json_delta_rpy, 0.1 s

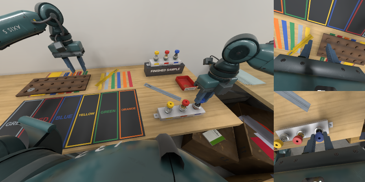R 416 -179 88, 0 -2 -100, 43 -90 2, 24. L 417 403 143, 1 -1 -100, -42 91 -1, 43. Base. Head 15 45. Camera 108 21 387, 68 18 -71, 26 -97 0

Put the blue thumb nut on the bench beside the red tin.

{"right": {"grip": 0.00}}
